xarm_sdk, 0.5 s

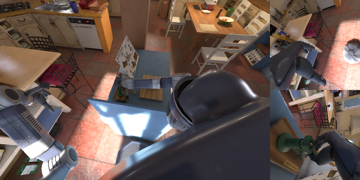R 594 -245 982, 46 -39 -79, 67 75 2, 13, tips 15 34 124, 24 61 125, 7 61 126, -10 43 56, -22 42 51. L 546 189 1209, 0 0 -100, -100 0 0, 96, tips 15 12 123, 21 -106 124, 4 -106 125, -13 -107 122, -28 -104 102. Base. Head -36 56. Camera 93 -43 1663, 46 -33 -83, -58 -81 0
right.set_servo_cartesian([593.9, -244.5, 982.2, 178.5, 37.3, 137.4])
right.set_gripper_position(112)
right.move_thumb(14.9, 33.5, 124.4)
right.move_index(24.0, 61.0, 125.4)
right.move_middle(6.9, 61.2, 125.6)
right.move_ring(-10.2, 42.5, 56.2)
right.move_little(-22.0, 41.7, 51.0)
left.set_servo_cartesian([545.6, 189.4, 1208.8, 179.8, 0.0, -90.0])
left.set_gripper_position(850)
left.move_thumb(15.0, 12.0, 123.1)
left.move_index(21.1, -105.7, 124.2)
left.move_middle(4.0, -106.2, 125.3)
left.move_ring(-12.6, -106.9, 121.5)
left.move_little(-28.2, -104.4, 102.2)
base.move(0.0, 0.0, 0.0)
head.move(-35.5, 55.6)

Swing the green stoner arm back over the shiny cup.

right.set_servo_cartesian([593.1, -244.3, 974.9, 178.3, 37.1, 137.2])
right.set_gripper_position(0)
right.move_thumb(15.8, 53.7, 117.3)
right.move_index(21.7, 50.4, 121.4)
right.move_middle(5.9, 49.2, 120.4)
right.move_ring(-10.6, 42.0, 56.6)
right.move_little(-21.6, 41.8, 51.2)
left.set_servo_cartesian([545.4, 189.4, 1208.9, 179.9, 0.0, -90.0])
head.move(-35.4, 55.6)
